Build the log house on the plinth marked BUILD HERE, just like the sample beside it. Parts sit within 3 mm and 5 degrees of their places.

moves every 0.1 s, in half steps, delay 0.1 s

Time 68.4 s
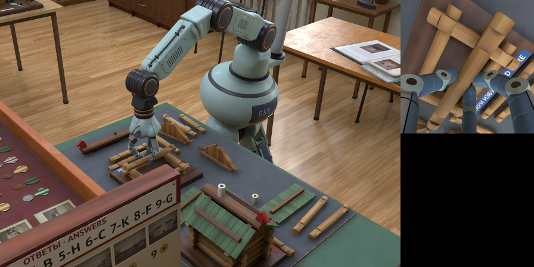C532 R470722559502600498432503573017t500478647i510509644m490509644e518625623

R535524478
R515516490
R504504497
hold
hold
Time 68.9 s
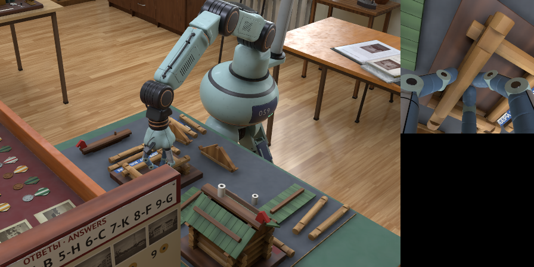C532 R477726555503600497433504574017t500478647i510509644m490509644e520626621

hold
R501504503498500499500
R502508505499498497500
R500510504499498497500
R499510502
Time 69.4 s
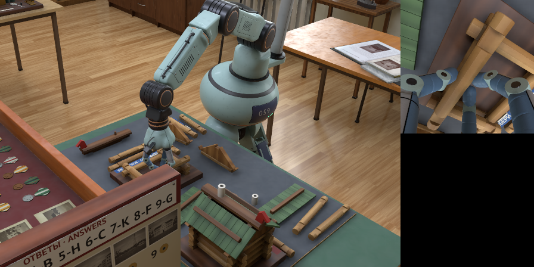C532 R477727556504600497432505573017t500478647i510509644m490509644e519627621

R500510500
R500508500
R500508500
R500506500
R500506500
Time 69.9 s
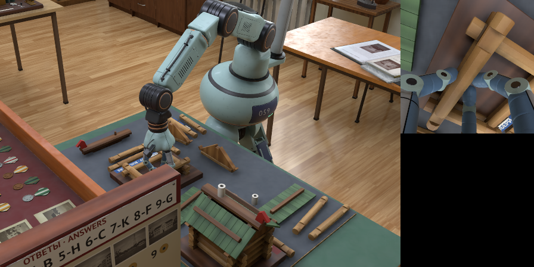C532 R477730556505600496432506573017t500478647i510509644m490509643e519628621

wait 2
Rt500507497i498496498m502496498
Rt500502499i499499499m501499499
Rt500499500i501501500m499501500
Rt500497500i503502500m497502500
Rt500495500i507503501m493503501
Rt500494500i512504502m488504502
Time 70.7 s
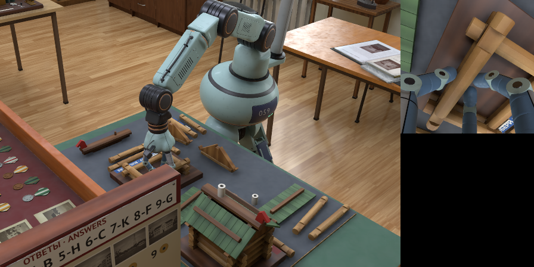C532 R477730556505600496432506573024t500475647i513512644m488512643e519628621

Rt500497500i510502502m490502502
Ri507501502m493501502
R500494500t500501500
R500476500i502500501m498500501
R500452500
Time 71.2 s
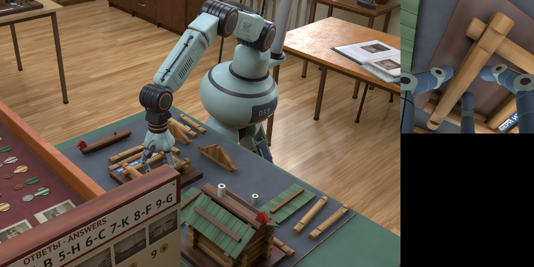C532 R477728556505600496432506573038t500472647i523514647m477514646e519627622

R500422500
R500398500
R500394500
R500402500
R500426500
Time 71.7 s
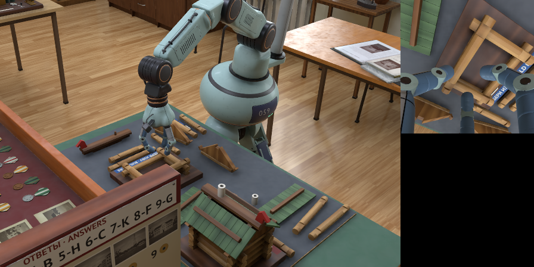C532 R477703556504600496432506573038t500472647i523514647m477513646e522616627

R500454500
R500478500
R500494500
hold
hold
B501500500
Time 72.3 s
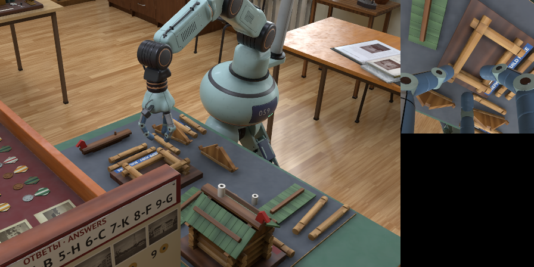C532 R477696556505600496432506573038t500472647i523514647m477513646e523614628

B508501501
B521502504
B534504506
B545505508
B554506509
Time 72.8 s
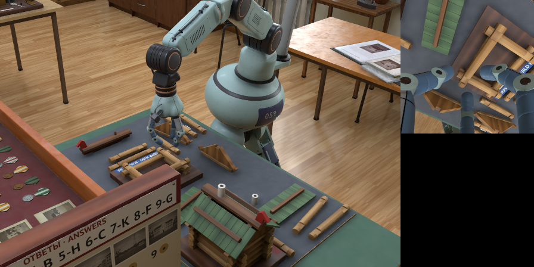C532 R489696545505600496431506572038t500472647i523514647m477513646e534614617

B559507510
B560507511
B558507511
B553506509
B545505507
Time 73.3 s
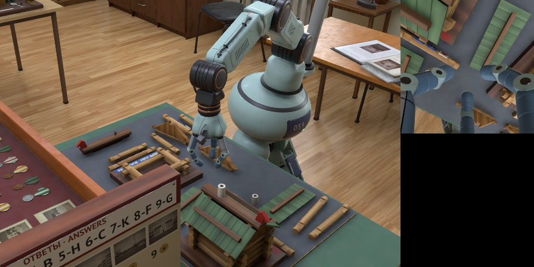C532 R519696520505600497428506569038t500472647i523514647m477513646e560614594

B534504506
B521502504
hold
hold
hold
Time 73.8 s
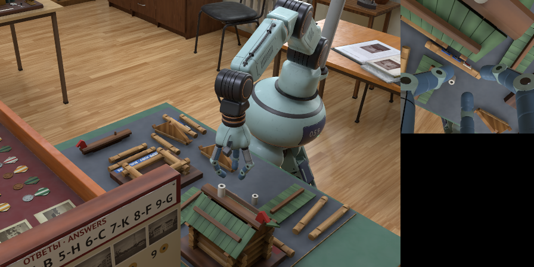C532 R528697512505600497427506569038t500472647i523514647m477513646e569614587

hold
hold
hold
hold
hold
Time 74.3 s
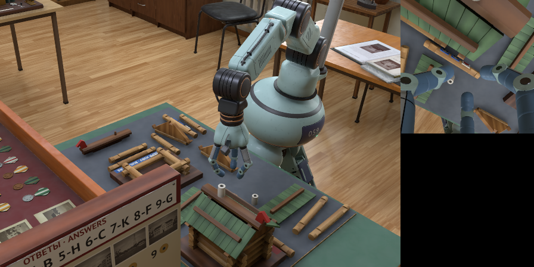C532 R528696513505600497427506569038t500472647i523514647m477513646e568614587

hold
R496488516500506500500i501501500m499501500
R489478537500514500500
R480482569503526499500
R471496598503536499500
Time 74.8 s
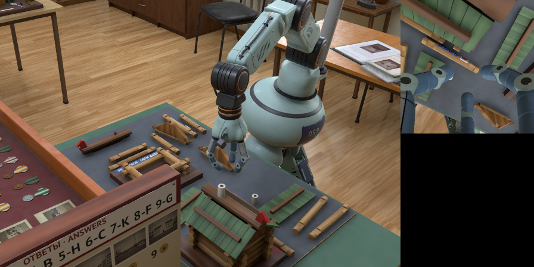C532 R526693521505600497435505576040t500472647i524514647m476514646e569608592

R465508613503542499500
R467514614504542500500
R467520614504544500500
R467522614504542500500
R466526616504542500500
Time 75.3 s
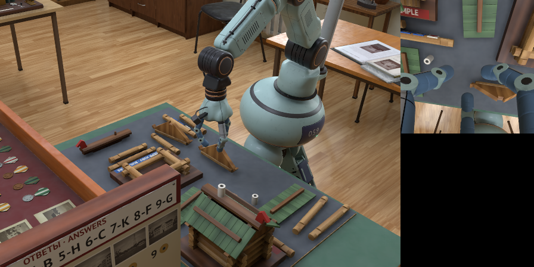C532 R516698553504600497471504596040t500472647i524514647m476514646e569594607

R468528613504542500500
R468528613504542502500
R465528613504542502500
R467530614504540500500
R467532614504540500500
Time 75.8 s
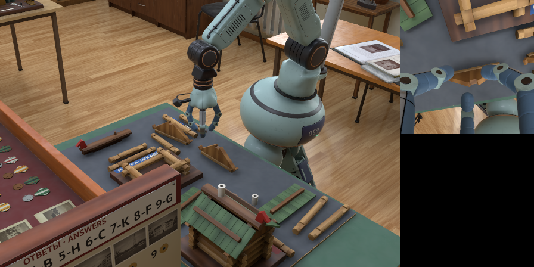C532 R507706584503600498511501599040t500472647i524514647m476514646e565589619

R466534612504540502500
R467534614504540502500
R469534611504540502500
R466534612502540501500
R466536612502538501500
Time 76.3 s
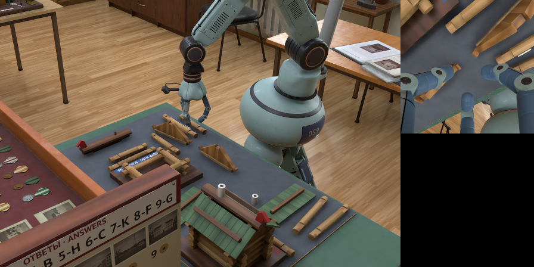C532 R499715615501600499548500588040t500472647i524514647m476514646e555589630

R468538613504538502500
R469536606504536502500
R472534597504532502500
R480532571502522501500
R487526545502514501500
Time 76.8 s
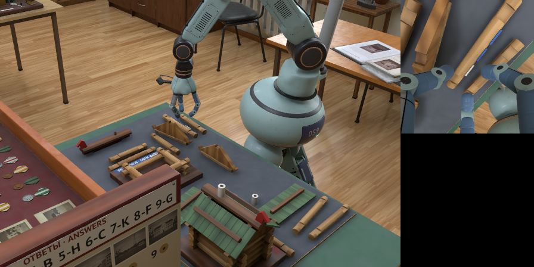C532 R491725642500600500572500569040t500472647i524514647m476514646e544594642

R493514521
R497504505502502501500
hold
hold
R499520502
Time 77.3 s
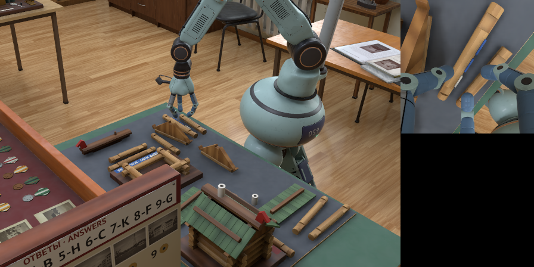C532 R490727645500600501575500567040t500472647i524514647m476514646e542595643

R496538503
R497546501
R500544500
R500534500
R500524500
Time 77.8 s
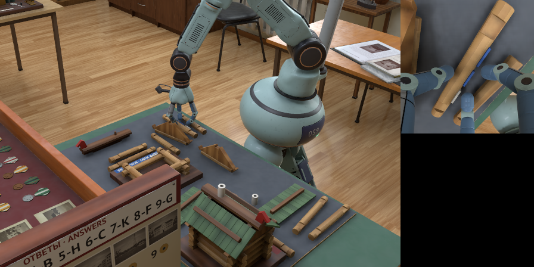C532 R490737645500600501574499567040t500472647i524514647m476514646e535601643

R500516500
R500508500
hold
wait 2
Rt500505500i495497500m504497500
hold
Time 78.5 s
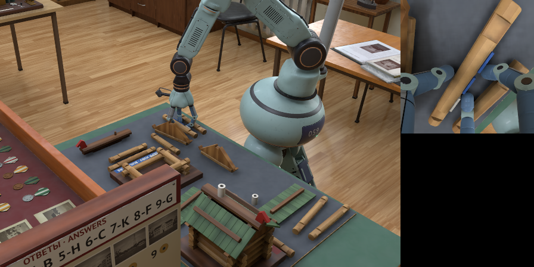C532 R490740645500600501575500567040t500472647i524514647m476514646e534603642

Rt500505500
Rt500504500i496497500m504498500
Rt500503499i497498499m503499499
Rt500506497i493495496m507496497
Rt500509496i489493494m510493495
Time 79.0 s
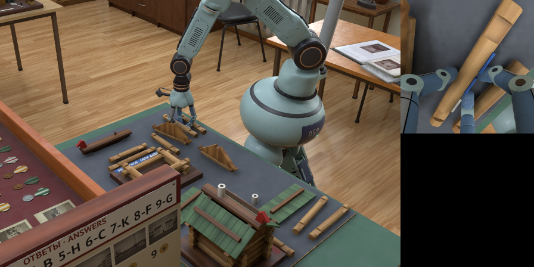C532 R490740645500600501574500567028t500478647i518511647m481512646e534603642

Rt500509496
R499486497t500510496i490493495
R498462495500496500500i492493496
R493436480500486500500t500511496i497494498m505493497
R483412456500472500500t500507497i502496500m501494498
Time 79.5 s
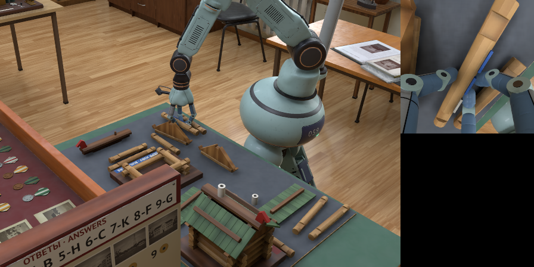C532 R489734644500600501573500569021t500478646i512510644m485511645e539598642

R476410432499456497500i502495500
R468422412499442497500t500509496i501494499m502493498
R462440399498432499500t500511496i499494499m503492498
R457456390496426498500t500512495i497493498m504491497
R458474386496422498500i498493498
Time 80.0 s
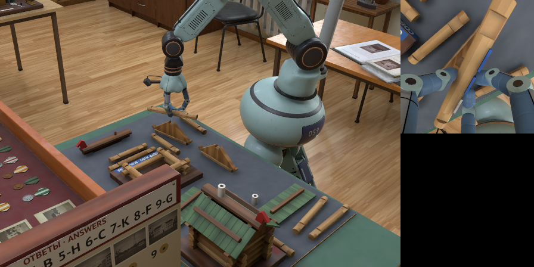C532 R481713622501600500530499596022t500478646i513509645m485511645e545596632

R456490385496422500500t500511496m503491497
R456508385494424499500
R456524385494426499500
R458542393496432500500t500512495i500493499
R463558405495440502500
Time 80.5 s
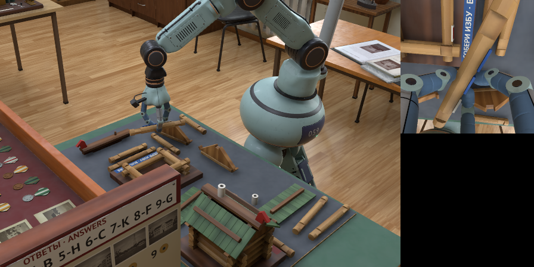C532 R469714590503600499458503591021t500477647i513509644m485510645e536612618

R471560425495454502500
R482554454497472501500m502491498
R491536479497486501500
R496516495
hold
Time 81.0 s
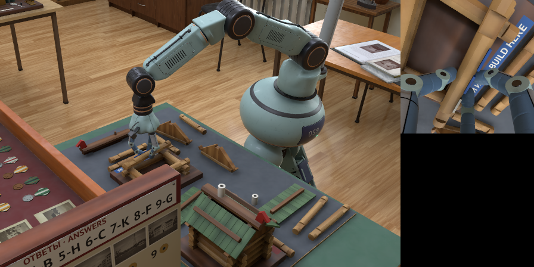C532 R464727575504600498432505573022t500477647i513509645m485509645e530625611

Ri501493499m502491497
R500500500
R499500502500506500500
R496502507498512499500
R493502508498514499500
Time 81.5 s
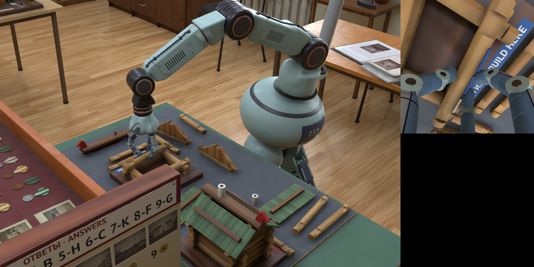C532 R463727576504600497434505575022t500477647i514508645m485509645e530625612

R495504504498510499500
R499504502
R500508500
R500510500
R500510500
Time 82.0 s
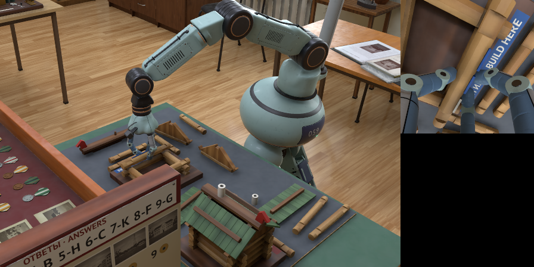C532 R463728577504600496439506579022t500477647i514508645m485509645e529626612

R500508500
R501506498
R500506500
hold
hold
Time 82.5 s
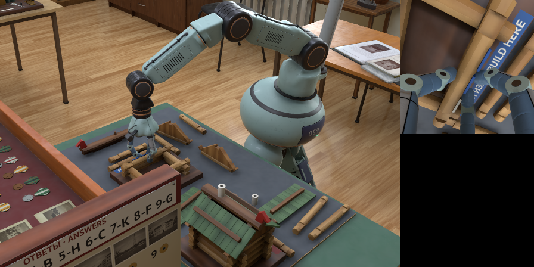C532 R463730577504600495439506579022t500477647i513508645m485509645e529627612

Rt500509496i500497499m501495498
Rt500502499i500499500m500499500
Rt500499500i501501500m499501500
Rt500497500i504502500m497502500
Rt500495500i508504501m494503501
Rt500495499i510504501m492503501
Rt500498499
Rt500501500i504502501
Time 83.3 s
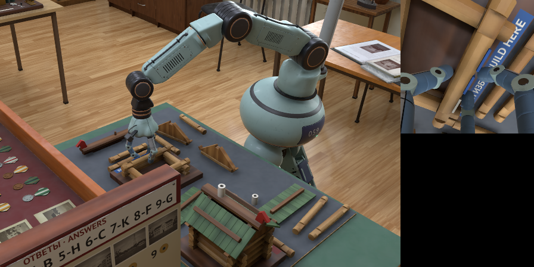C532 R463730577504600496439506579038t500470646i522513646m478513646e529627612

R500494500m498501501
R500474500
R504456505500496500500
R513444523501484503500
R522442544500470504500
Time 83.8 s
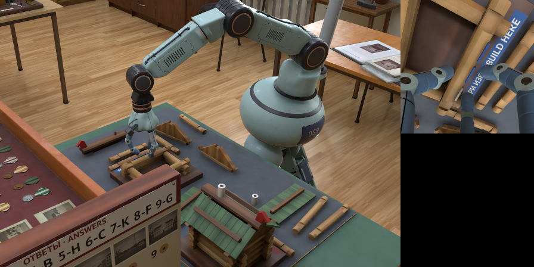C532 R464722579504600496435505576040t500472647i524514646m476514647e532621614

R537448570500454504500
R548460592500440504500
R552474601500434504500
R554488602502432505500
R554502602502432505500
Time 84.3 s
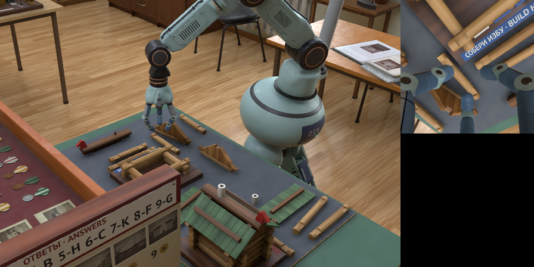C532 R476713603500600496405501530040t500472647i524514646m476514647e543600626

R556510606503432504500
R554518602503434504500
R552528601503434506500
R551540599503436506500
R549548593504442505500
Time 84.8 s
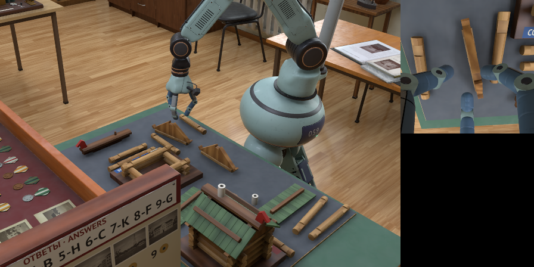C532 R491719631497600496405496468040t500472647i524514646m476514647e549591638

R543556585505450503500
R535558569504458502500
R523550545502472501500
R514536524502486501500
R507518508
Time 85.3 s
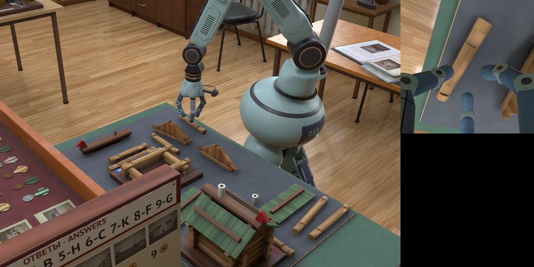C532 R499732647496600497421495439040t500472647i524514646m476514647e543594645

R502504501
hold
hold
hold
R497510501500498500500
R496520500
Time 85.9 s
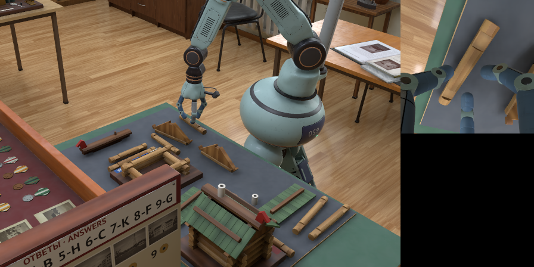C532 R499733647496600497421495439040t500472647i524514646m476514647e542595645

R496524500
R500522500
R502518501
R500514500
hold
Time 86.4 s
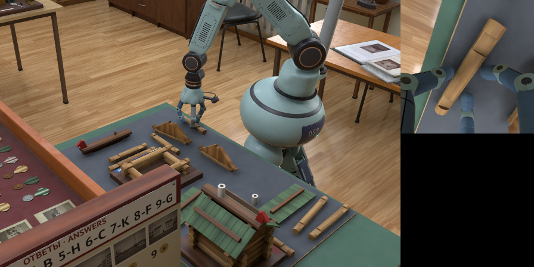C532 R499739647496600497422495438040t500472647i524514646m476514647e538598644

R500504500
hold
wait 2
Rt500505500i496498500m505497500
hold
Rt500506500i496498500m505497500
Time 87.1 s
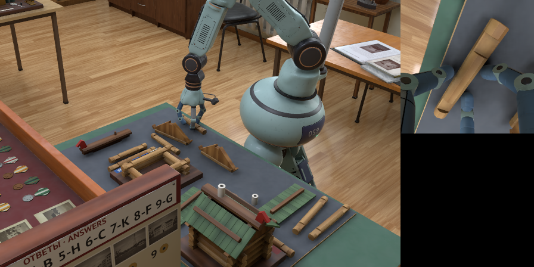C532 R499740647496600497422495438035t500474647i522513647m478513647e538598644

Rt500505500i496498500m504498500
Rt500502499i498499499m503498499
Rt500505497i494496497m507496496
Rt500509496i490493495m510493494
Rt500510496i490493495m510493495
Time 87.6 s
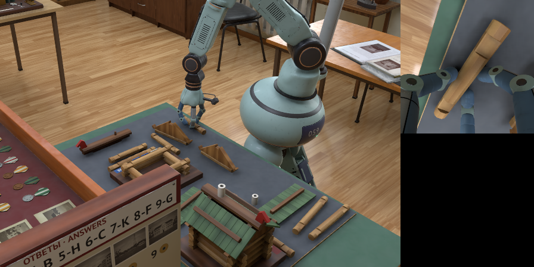C532 R499740647496600497421495438025t500478646i517511645m484510645e538599644

R498488495t500510496i493494497m506493497
R496468486t500511495i497494498m503494498
R486448467t500510496i496495497m505494497
R473432442501498498500m506494497
R464428419
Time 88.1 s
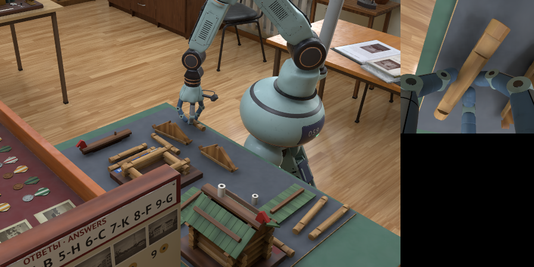C532 R497731642496600497422495438019t500478646i512510644m488510644e545593641

R460438407501498498500
R456446401501496498500
R455456398501496498500
R454464393501498498500
R452472392501498498500
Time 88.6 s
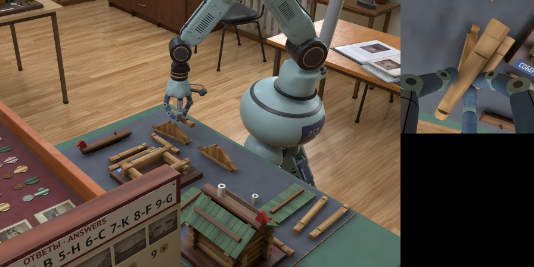C532 R485716615498600499423498436017t500478646i511510643m491510643e548595629

R454480393499496497500
R453486390
R451492389500498500500
R451500389501496498500m502494498
R452510392501496498500
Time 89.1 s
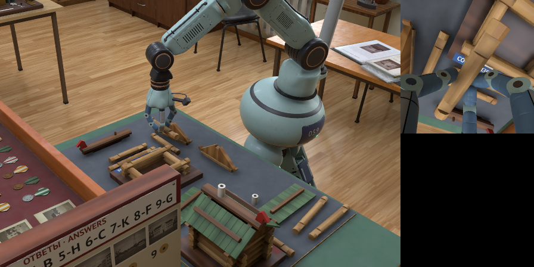C532 R472711585500600501425501434017t500478646i511510643m491510643e540610615

R452520392
R455530395500498500500
R459540409
R467544427498498499500
R478540452
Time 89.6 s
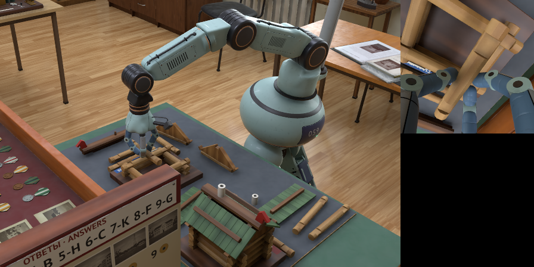C532 R460719558502600503426503433017t500478646i511510643m491510643e529643603

R487530474
R494514490499498502500
hold
hold
hold
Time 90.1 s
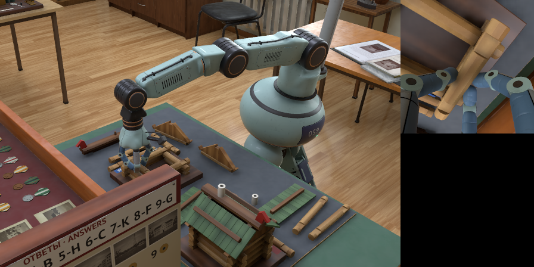C532 R458724553502600502427503432017t500478646i511510643m491510643e527653602

Ri498494499m501493498
R497502501499502502500
R496506500498502504500
R496508500497502505500i497495498m503495498
R497508501498502504500
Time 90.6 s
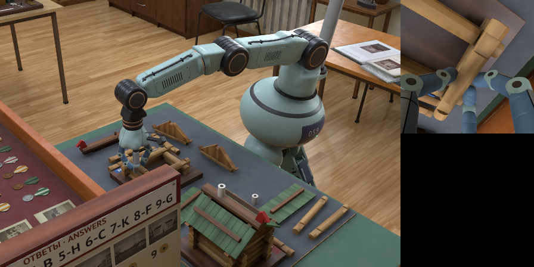C532 R457725553500600501426501433017t500478646i511509643m490509643e528650602

R499508502
R498510499
R498508499
R500508500
R500508500
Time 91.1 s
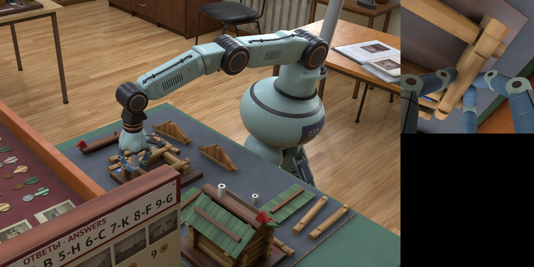C532 R457727553499600501426500433017t500478646i510509643m491509643e527650602

hold
hold
Rt500508497i498496499m502495498
Rt500503499i499499499m501498499
Rt500499500i501500500m499500500
Rt500497500i503501500m497501500
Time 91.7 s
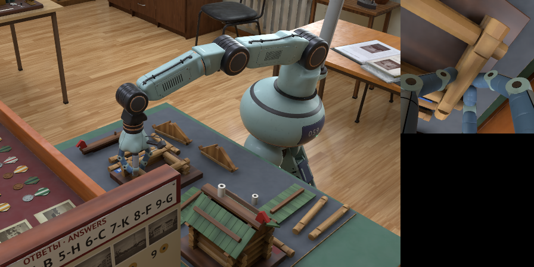C532 R457728553499600501426500433018t500477646i510510643m491510643e527651602

Rt500495500i505502500m495502500
Rt500494500i510503502m489504502
Rt500497500i510503503m489503503
Ri508502503m491502503
R500498500t500501500
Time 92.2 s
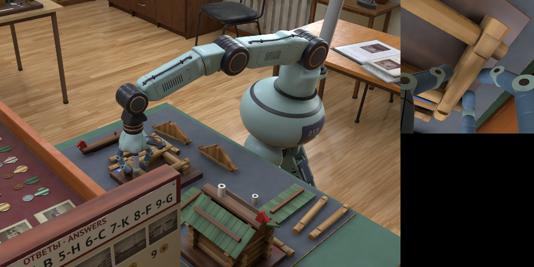C532 R457728553499600501426500433036t500471647i521513646m479514646e527651602

R500480500i503501501
R500460500500502500500m498500500
R498458512500512500500i501500500
R492464527498526499500
R487476545497546496500
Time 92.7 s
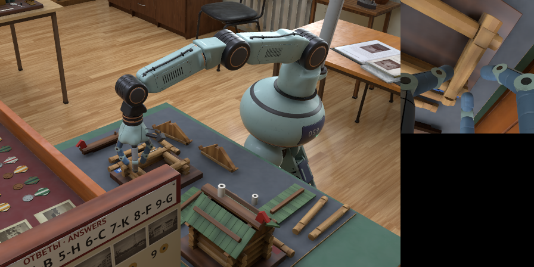C532 R456720555499600500419499441039t500472647i524514646m476514646e528644604

R480488562497564496500
R478500570498572495500
R480506571497572494500
R480510571498572495500
R479514573498574495500
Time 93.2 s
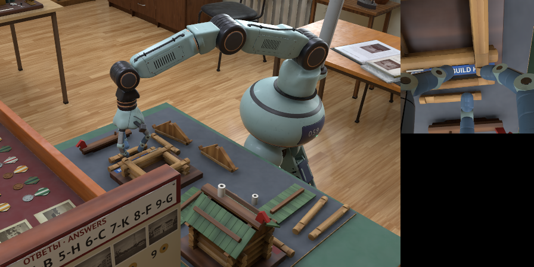C532 R451719574503600497400503503039t500472647i524514646m476514646e524636613

R479522573499574493500
R478526574499572493500
R479534573499570493500
R481542567502564492500
R484544550501546494500
